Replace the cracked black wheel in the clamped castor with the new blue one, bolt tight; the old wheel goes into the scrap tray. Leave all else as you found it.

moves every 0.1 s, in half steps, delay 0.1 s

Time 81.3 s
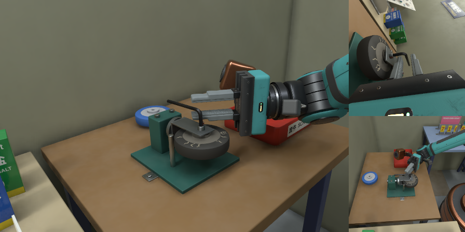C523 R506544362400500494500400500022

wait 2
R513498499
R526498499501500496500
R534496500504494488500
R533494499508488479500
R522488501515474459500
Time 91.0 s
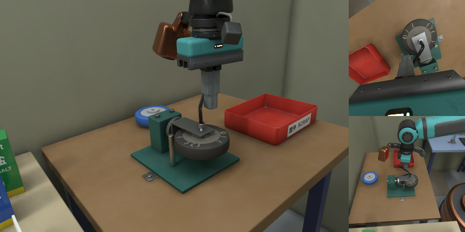C523 R513548370500600500412500453000

R457496501
R470498498
R482498497
hold
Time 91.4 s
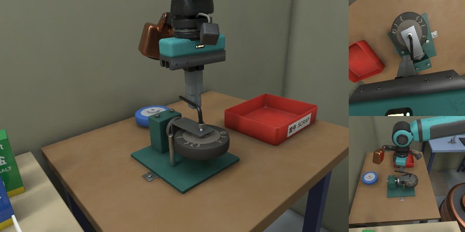C523 R508547370500600500412500453000

hold
hold
hold
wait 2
R511494498
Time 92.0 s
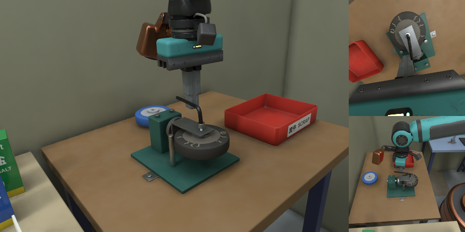C523 R507547370500600500412500453000

R523490499499502502500
R534482497493502513500
R536478494487504525500
R532476486478506548500
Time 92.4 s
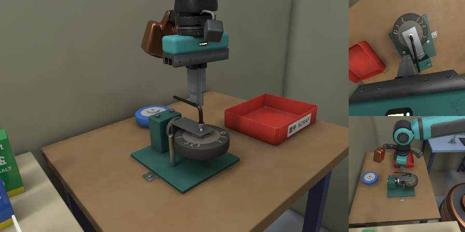C523 R511546370495600498411495454000

R520476480470510569500
R511478474466514589500
R504476474468518600500
R501480474470524604500
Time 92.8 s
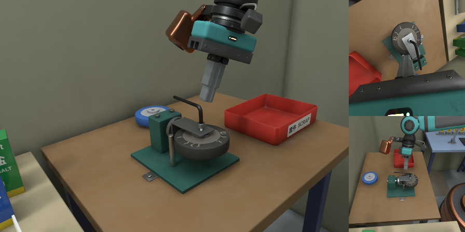C523 R513543367456588483419453464000

R500482476474530605524
R501488478477538604500
R503492482481546602500
R503498485484554597500
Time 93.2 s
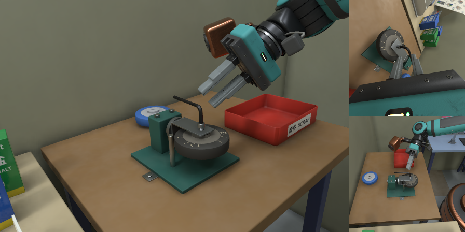C523 R513541363414549485453413484024

R504504491487558587500
R501510496490556572500
R496512499490548555500
R483510503494532535500
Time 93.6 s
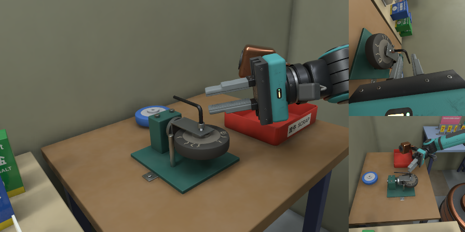C523 R513542362401509511491400498024

R472504505496518522500
R465500507
R465498504499504504500
R476496502
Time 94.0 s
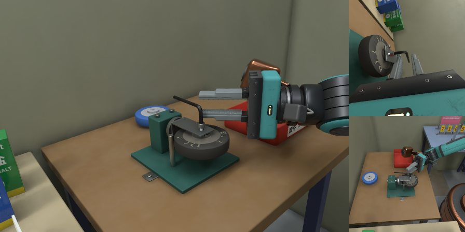C523 R509543363402500519500400500024

hold
R496498499
hold
hold
hold
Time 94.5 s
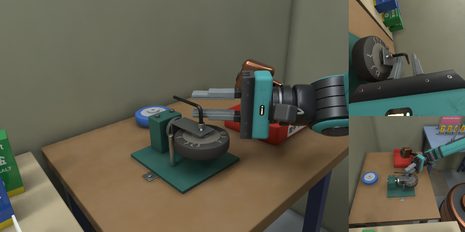C523 R507543363402500520500400500024

hold
R501498498500490500500
R501496498500480500500
R500498500500480500500
hold
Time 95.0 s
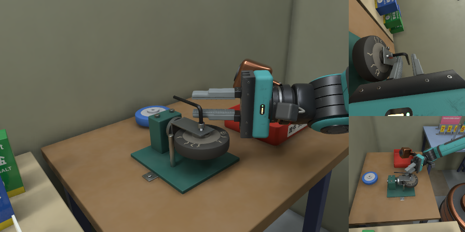C523 R507543364401500513500400500024

hold
hold
hold
R500496497500500500476
hold
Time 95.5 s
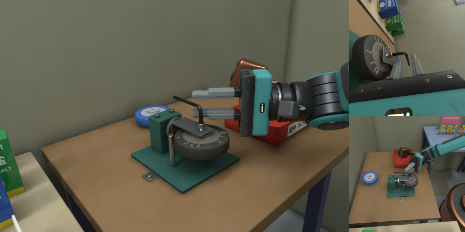C523 R507543364401500510500400500024

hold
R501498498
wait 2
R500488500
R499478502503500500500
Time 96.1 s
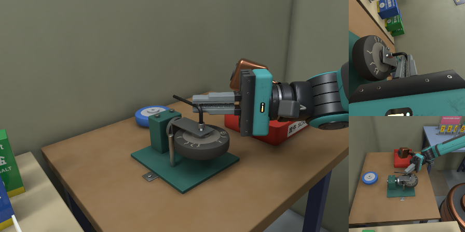C523 R507543363401500510500400501006

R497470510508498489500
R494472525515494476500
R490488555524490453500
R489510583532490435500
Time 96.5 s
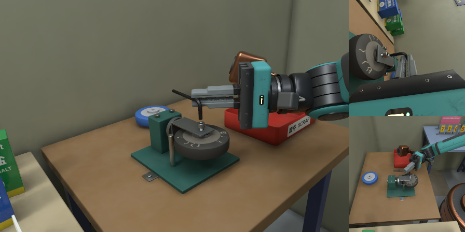C523 R506540367401510508490401494007

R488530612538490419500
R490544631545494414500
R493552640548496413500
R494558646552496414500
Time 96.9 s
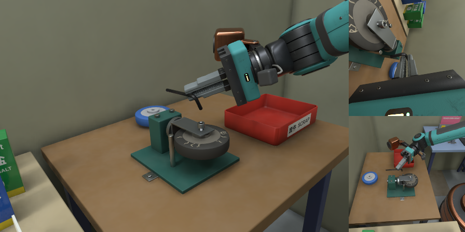C523 R504546385413549509450417473006

R494564646556496419500
R493568647559496422500
R492572645561494426500
R492574637560494430500
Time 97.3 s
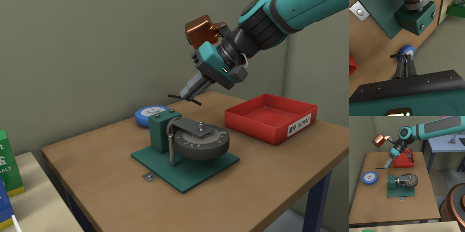C523 R504555405437574523426451455006

R492572617554492438500
R494566594546490449500
R495554558533492465500
R498544530520494480500
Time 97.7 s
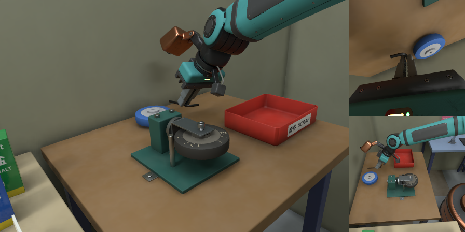C523 R502566424461581543419491443006

R500534510
R500526500
R500518497
R500510497500500500518
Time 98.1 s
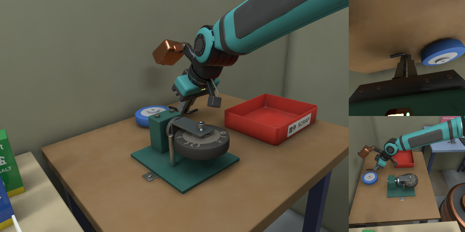C523 R502572427465581547419500441006

hold
hold
hold
hold
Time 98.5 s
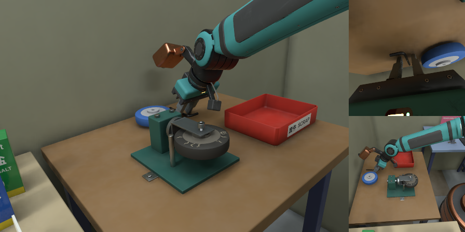C523 R502573426465581547419500441024

hold
R501486498
R501472496498500499500
R503450485495502496500
R503430468492504494500
R508418434485510489500
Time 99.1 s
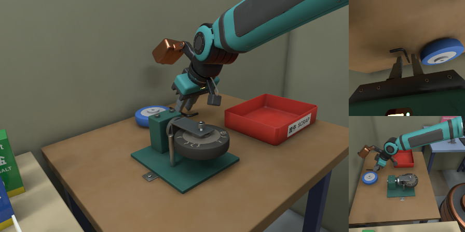C523 R503568425466582546419500441024

R511410402479512485500
R515414373472516480500
R518420355470516481500
R518430345468518479500
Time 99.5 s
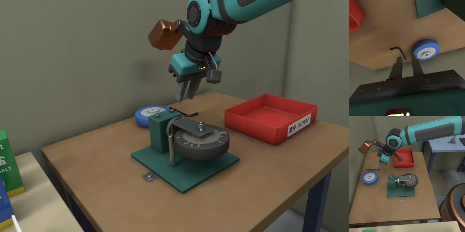C523 R504555409477590537415500447024

R520438339467518481503
R520444335464518482500
R520448332464518482500
R519456334461518482500
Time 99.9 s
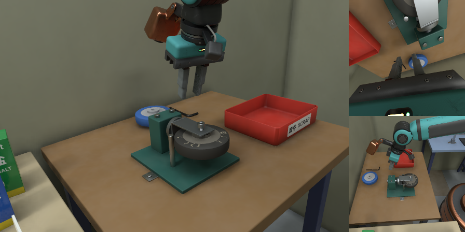C523 R507546384489597522410500456027

R517466340463518483500
R516486361464516484500
R512508388469514488500
R508524427479510492500
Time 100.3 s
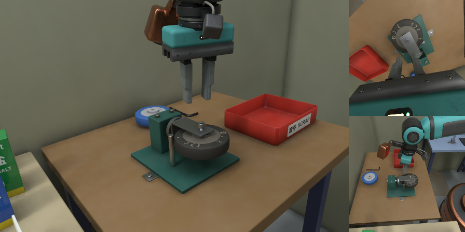C523 R510542362498600505407500464027

R504534461
R502528484
hold
R501504498
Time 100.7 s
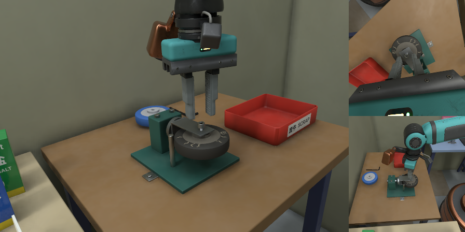C523 R510547357500600500406500467027

hold
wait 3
R501504498
R501512498
R501518498
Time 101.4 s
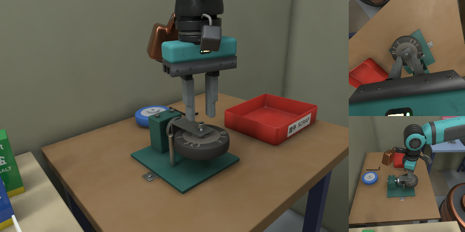C523 R510548357500600500406500467027

R501520498
R501518498
R501516498
R501510498
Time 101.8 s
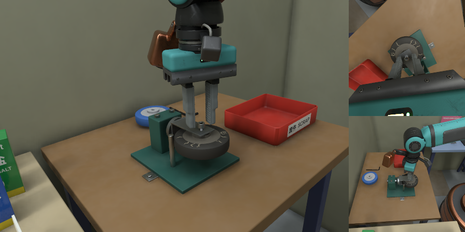C523 R510552357500600500406500467027

hold
hold
R503498500500500500473
hold
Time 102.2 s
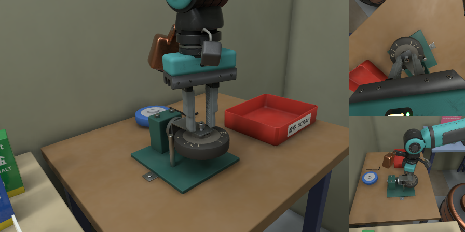C523 R510552357500600500406500467019

hold
R501498498
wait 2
R501498498500490500500
R501498498500474500500
R501498498500450500500
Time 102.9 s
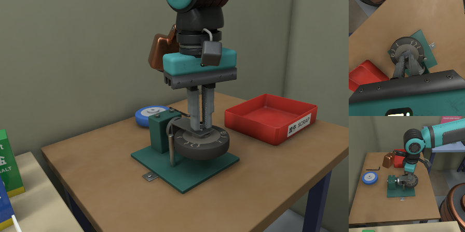C523 R510552357500600500406500465012

R501498498500428500500
R501498498500424500500
R501496498500432500500
R501490498500452500500
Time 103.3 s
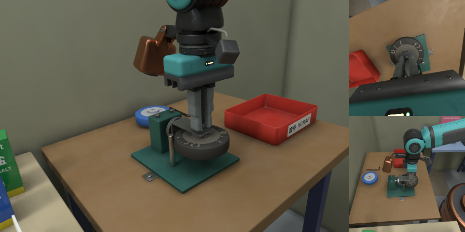C523 R510552357500600500424500435012

R501478498500470500500
R501458498
R501438498
R500428497
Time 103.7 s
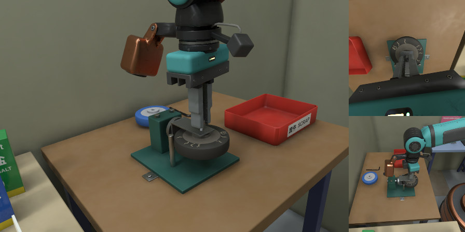C523 R510549357500600500437500423012

R496426495
R483436486500504500500
R467452471500508500500
R440486450500516500500
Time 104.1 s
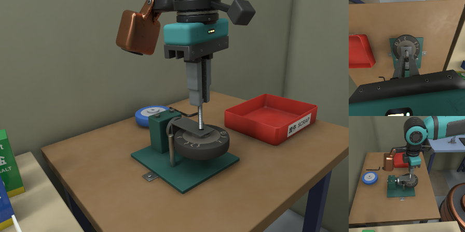C523 R509538356500600500436500423012

R419522432500520500500
R404564421499522502500
R404592421499522502500
R420604433499520502500
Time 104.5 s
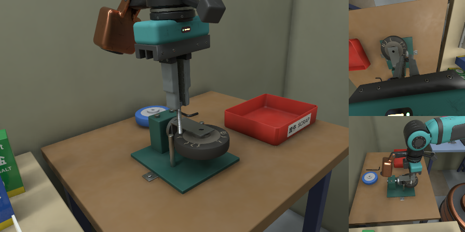C523 R497542346501600500429501430012

R439600448499516502500
R465582467
R483560483
R495534494
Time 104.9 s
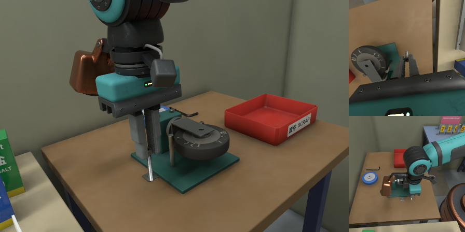C523 R487557339500600499423500436012

hold
hold
hold
R503498500
